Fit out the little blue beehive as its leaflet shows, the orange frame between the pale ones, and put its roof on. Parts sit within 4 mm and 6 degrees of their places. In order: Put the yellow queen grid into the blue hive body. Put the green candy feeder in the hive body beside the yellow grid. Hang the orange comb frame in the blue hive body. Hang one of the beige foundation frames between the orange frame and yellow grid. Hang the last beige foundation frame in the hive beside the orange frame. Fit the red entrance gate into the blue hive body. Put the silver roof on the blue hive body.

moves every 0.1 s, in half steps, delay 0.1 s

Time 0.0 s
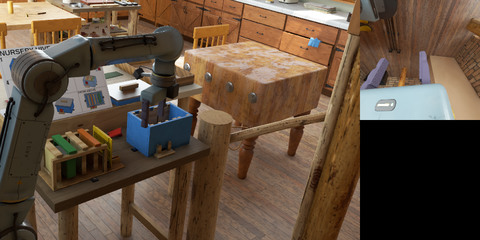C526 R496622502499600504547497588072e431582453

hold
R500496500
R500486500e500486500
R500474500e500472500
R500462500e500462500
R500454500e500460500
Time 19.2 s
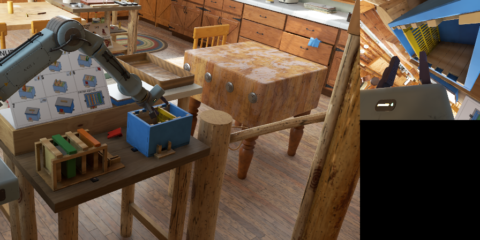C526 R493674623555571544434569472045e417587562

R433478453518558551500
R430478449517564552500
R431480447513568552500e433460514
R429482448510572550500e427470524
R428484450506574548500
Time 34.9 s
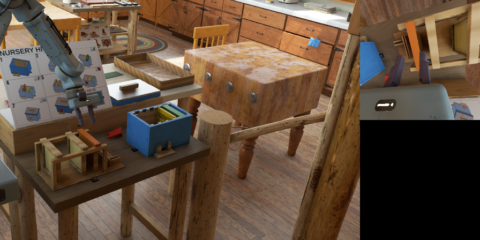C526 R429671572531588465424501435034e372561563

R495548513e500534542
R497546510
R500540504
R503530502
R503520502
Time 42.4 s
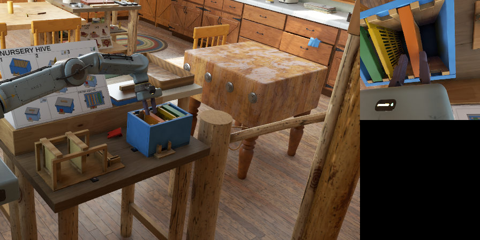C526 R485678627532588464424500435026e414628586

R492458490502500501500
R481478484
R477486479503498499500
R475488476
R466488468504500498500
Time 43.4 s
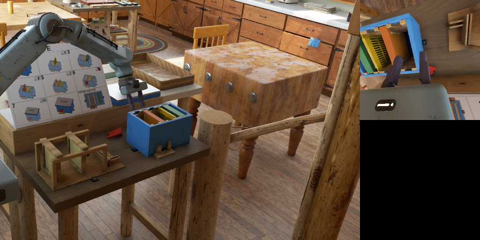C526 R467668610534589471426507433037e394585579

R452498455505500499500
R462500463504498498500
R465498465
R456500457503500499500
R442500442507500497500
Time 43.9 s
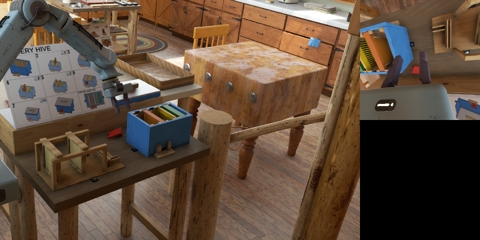C526 R455668598536590475426511433037e385573572

R429500432508498498500
R423502426508498498500
R424506424508500498500e443456466
R422506425509500496500
R425508427509502496500
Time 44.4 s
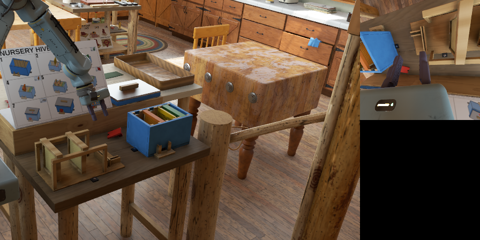C526 R436669580539591482428518433037e374561564

R428510429509504496500
R438508440508504498500
R449506453507502497500
R465506465504502498500
R477504477503502499500
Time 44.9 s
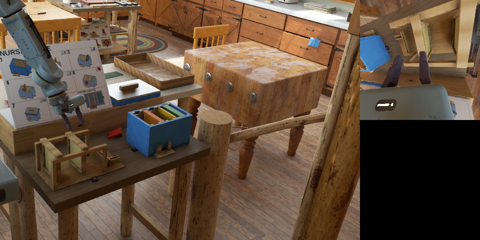C526 R419671563541590489427526437037e359555558

R489502487
hold
hold
hold
hold
R499512506
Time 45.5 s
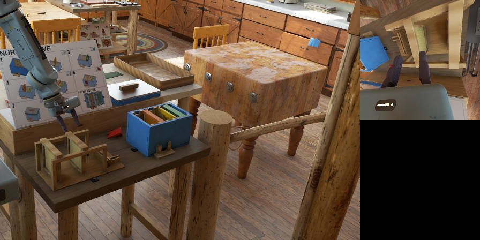C526 R417672561541590489426526438037e356555558

R500524512
R504536516
R505544519499498502500
R508544519
R509540512
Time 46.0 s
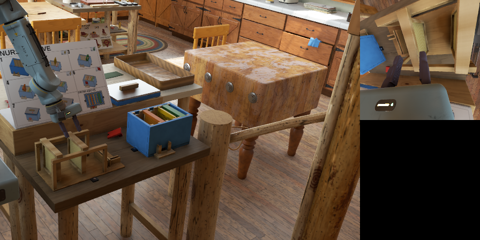C526 R418681566541591489427525437037e359563569

R508528507
R506516506
R502508504
hold
hold
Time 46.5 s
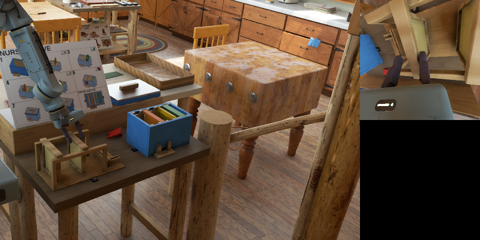C526 R420686567541591489427525437037e361568574

R500500500500500500482
hold
hold
hold
hold
hold
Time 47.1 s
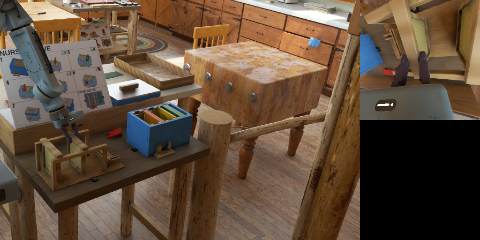C526 R420686567541591489427525437023e361568574

R500486500500500500495
R502470501
R509444505
R517424515
R533414527
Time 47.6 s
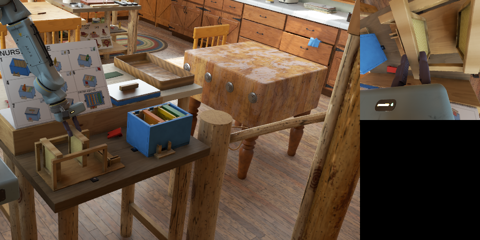C526 R421677568541591489427526437022e361562567

R548414541
R556420547
R557424548e518488471
R561432553
R566440561
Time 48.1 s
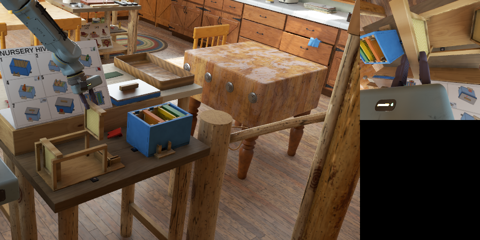C526 R436652581541591489427525437022e368552550

R573456565501500498500
R577470570
R580486573
R580498576
R580502576
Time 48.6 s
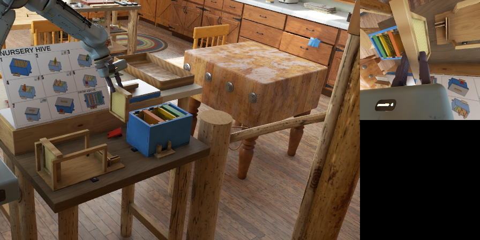C526 R455645598541591489427526437022e377558557

R580502576504500498500
R580502576
R578504572
R572504567501498498500
R564502560
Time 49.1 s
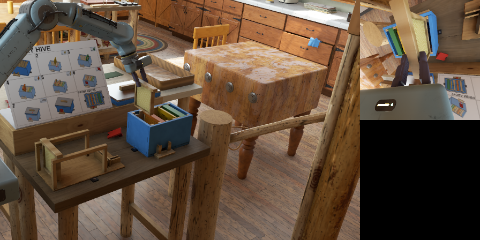C526 R478646621542590491427527437022e398581573

R555502552
R548508545501500498500
R540508538
R531524530
R521556520
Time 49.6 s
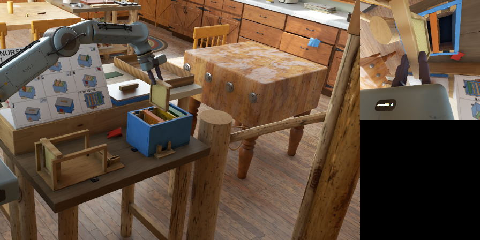C526 R490648632542590491427528437022e411603579

R511580509499500502500
R505590503
R503588502497500501500
R501574503
R499556502499500502500
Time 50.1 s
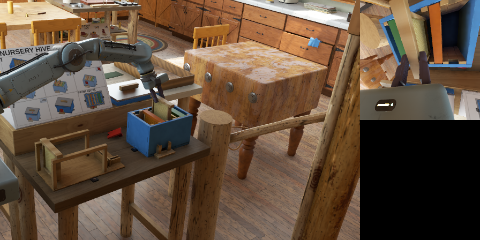C526 R492671634541590489427526437022e414614582

R500534500
R501518498
R500506500
hold
hold
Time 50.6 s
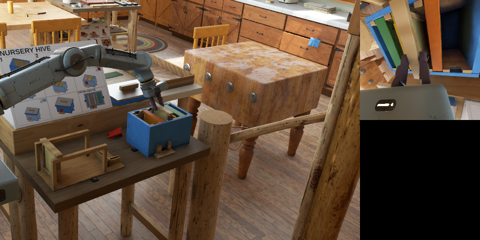C526 R492676634541591489427525437022e415617582

R500500500
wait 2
R500508500498500496500
R503516499496500495500
R503518499496498495500
R501516498498500496500
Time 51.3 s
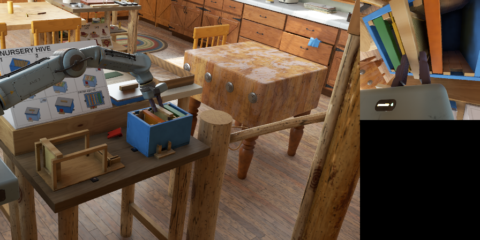C526 R493679634543589488428526436022e414618584

R498512499
R499510502
hold
R498502503502500501500
R498504503505500503500
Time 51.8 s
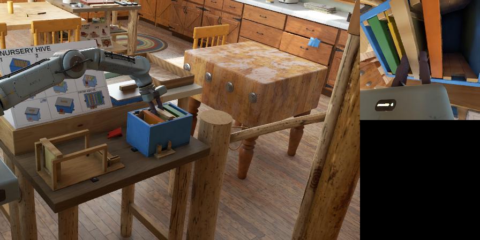C526 R492681634544589488428526436022e414620584

R499508502504500505500
R501512498502500504500
R501516498
R501510498
hold
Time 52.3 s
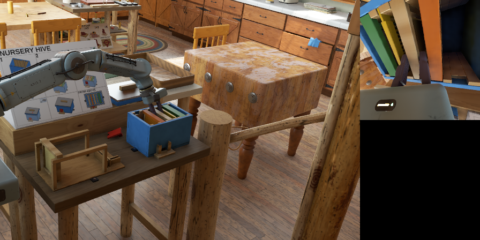C526 R492684634541590490427526437022e415620583

hold
R500500500502500501510
R500500500502500501506
hold
hold
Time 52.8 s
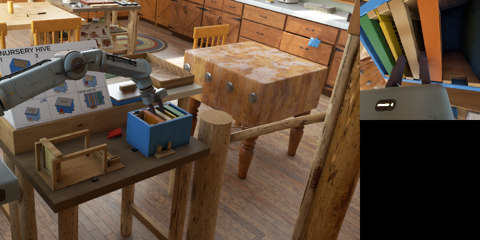C526 R493684634541591490427526437028e415620583

hold
hold
R497488498
R493474496e484474504
R489456491e480458502
